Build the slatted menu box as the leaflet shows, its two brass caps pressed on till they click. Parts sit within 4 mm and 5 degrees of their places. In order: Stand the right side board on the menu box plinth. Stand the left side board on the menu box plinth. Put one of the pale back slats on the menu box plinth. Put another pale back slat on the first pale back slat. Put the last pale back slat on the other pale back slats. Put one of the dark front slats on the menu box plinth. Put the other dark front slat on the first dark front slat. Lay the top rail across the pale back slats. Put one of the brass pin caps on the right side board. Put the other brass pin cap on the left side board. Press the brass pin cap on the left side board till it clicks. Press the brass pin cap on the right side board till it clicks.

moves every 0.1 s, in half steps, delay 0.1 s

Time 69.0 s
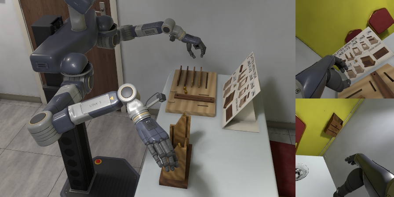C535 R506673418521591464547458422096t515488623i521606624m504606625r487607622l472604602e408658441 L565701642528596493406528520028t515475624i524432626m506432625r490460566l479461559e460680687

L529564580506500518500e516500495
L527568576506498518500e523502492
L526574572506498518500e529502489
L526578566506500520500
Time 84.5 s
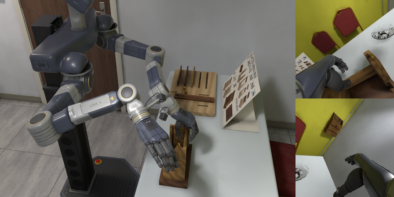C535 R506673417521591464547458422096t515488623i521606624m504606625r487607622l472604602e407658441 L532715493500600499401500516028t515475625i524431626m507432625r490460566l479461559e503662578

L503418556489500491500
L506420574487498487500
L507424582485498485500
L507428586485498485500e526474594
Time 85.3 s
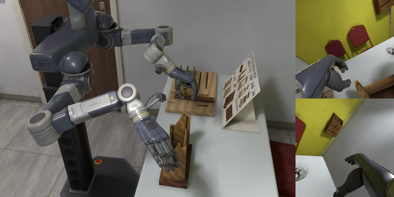C535 R506673417521591464547458422096t515488623i521606624m504606625r487607622l472604602e407658441 L537682524519596480403521512028t515475625i524431626m507432625r490460566l479461559e514652618

L511446599487500487500e489496609
L511452601487500487500e481506608
L511456601489498489500e473508609
L511462603489498489500e463516606
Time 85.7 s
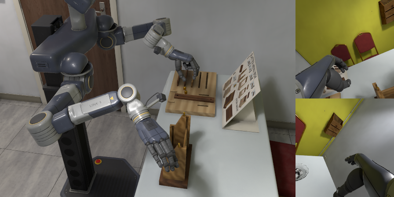C535 R506673417521591464547458422096t515488623i521606624m504606625r487607622l472604602e407658441 L540671545528591470406532508028t515475625i524431626m507432625r490460566l479461559e510652642

L513466605489500491500e451524609
L513472607491500491500e441532608
L513478607491500493500e432534596
L516484609494500495500e424542591
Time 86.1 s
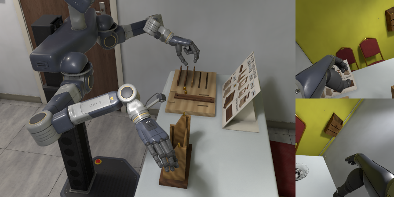C535 R506673417521591464547458422096t515488623i521606624m504606625r487607622l472604602e407658441 L544664568535586464408539505028t515475625i524431626m507432625r490460566l479461559e498658665

L516490609495500494500e419548579
L516498609495500494500e413546566
L516506609e413550556
L518514609e415548544
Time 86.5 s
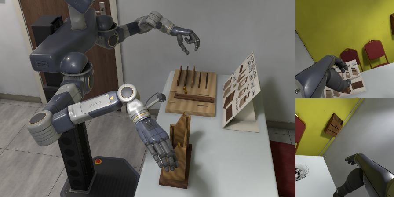C535 R506673417521591464547458422096t515488623i521606624m504606625r487607622l472604602e407658441 L548663591538584461410543504028t515475625i524431626m507432625r490460566l479461559e479669681

L517520605e419542533
L517528603502500502500
L517536601504500504500
L516544597506502505500
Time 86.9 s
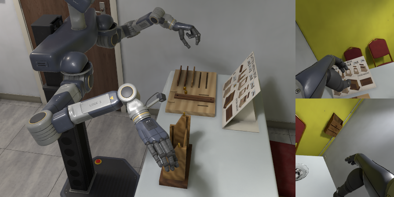C535 R506673418521591464547458422096t515488623i521606624m504606625r487607622l472604602e407658441 L552668614537584461409542504028t515475625i524431626m507432625r490460566l479461559e462678686

L516550593509502507500e458522506
L516558589511502509500e464516505
L516562587511502509500e474516500
L515568581513502509500e484514497
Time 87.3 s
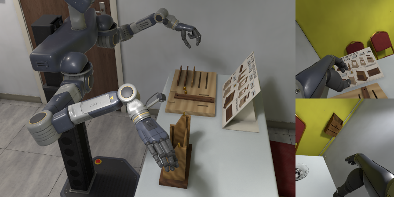C535 R506673418521591464547458422096t515488623i521606624m504606625r487607622l472604602e407658441 L556680635532589466407536508028t515475625i524431626m507432625r490460566l479461559e454683687

L517572577515502511500e492512497
L516576571515502513500e500510496
L514580567515502513500e504508496
L513584561515502513500e508508495
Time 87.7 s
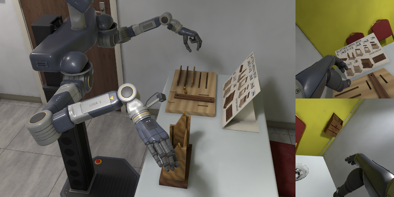C535 R506673418521591464547458422096t515488623i521606624m504606625r487607622l472604602e407658441 L560697651523594475405527513028t515475625i524431626m507432625r490460566l479461559e453685686

L513586559517502515500e514506495
L513590555517502515500e518506494
L512592549517502515500e519508492
L512594545517502515500e523510490
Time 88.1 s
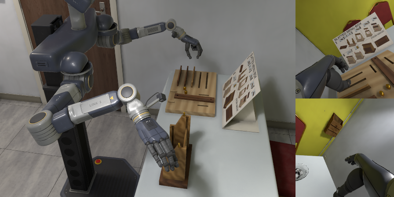C535 R506673418521591464547458422096t515488623i521606624m504606625r487607622l472604602e407658441 L563717664512598486403515518028t515475625i524431626m507432625r490460566l479461559e457687685

L510592541517502515500e525510488
L507586532515502511500e525510488
L506574524511500509500
L503552514506500505500
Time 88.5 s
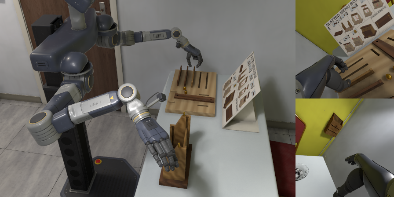C535 R506673418521591464547458422096t515488623i521606624m504606625r487607622l472604602e407658441 L565737673502600498402503520028t515475625i524431626m507432625r490460566l479461559e462689682

L501530506504500502500
L498514502
hold
hold
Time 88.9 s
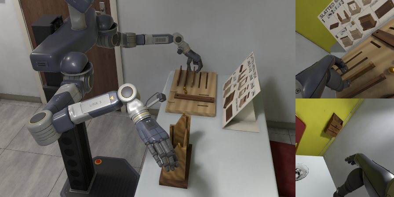C535 R506673418521591464547458422096t515488623i521606624m504606625r487607622l472604602e407658441 L565743674500600500402500520028t515475625i524431626m507432625r490460566l479461559e463691681

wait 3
L500498498
hold
hold
L498498500
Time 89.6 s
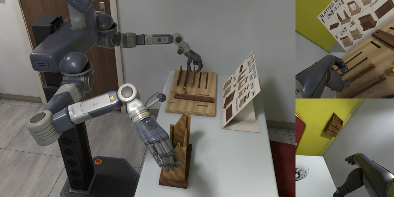C535 R506673418521591464547458422096t515488623i521606624m504606625r487607622l472604602e407658441 L566743674500600500402500520028t515475625i524431626m507432625r490460566l479461559e463691681

hold
L498500500t500494500i500506500m500504500
L498508500m500505500
L496518500t500494500i500507500m500505500
L496532500t500494500i500507500m500505500
L496542500t500495500i500507500m500505500
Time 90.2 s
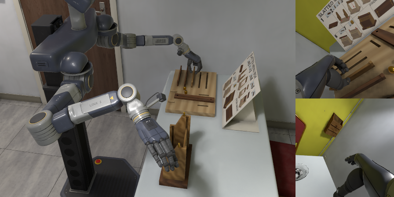C535 R506673418521591464547458422096t515488623i521606624m504606625r487607622l472604602e407658441 L565747674500600500402500520014t515468625i524439626m507438625r490460566l479461559e463693680

L498538500t500494500i500507500m500505500
L498524500t500494500i500507500m500505500
L498512500t500499499i500503499m500505500
Li499502499m500506500
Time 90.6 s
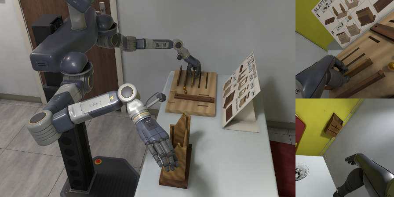C535 R506673418521591464547458422096t515488623i521606624m504606625r487607622l472604602e407658441 L565753674500600500402500520005t515464625i525445627m507444626r490460566l479461559e463696678

Lt500492498i499507498m499502499
Lt501483496i499507498m499502498r500500498l500500499
Lt502476493i498509497m499504497r500500497l501500497
Lt503476492i497511496m500506497
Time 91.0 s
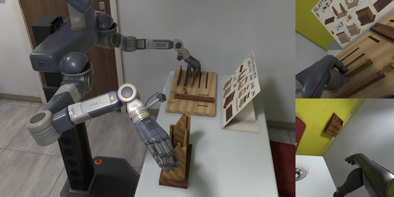C535 R506673418521591464547458422096t515488623i521606624m504606625r487607622l472604602e407658441 L565753674500600500402500520003t515464625i525446627m506445625r490460564l479461558e463696678

Lt502478492i497513495m500507496r500500497l501499497
Lr500500497
Li496513495l500500498
Lr500500497l500500498
L498498500
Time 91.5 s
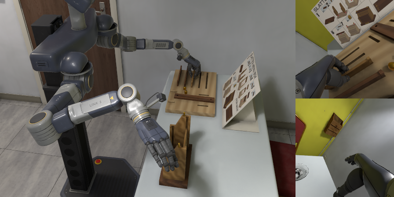C535 R506673418521591464547458422096t515488623i521606624m504606625r487607622l472604602e407658441 L565753674500600500402500520002t515463625i526446627m507445625r490460561l479460555e463696678

L498488500r500499497l500499498
L498474500e499484510
L500454498e499476514
L499440492i495514495r499499499l500499498e501474514
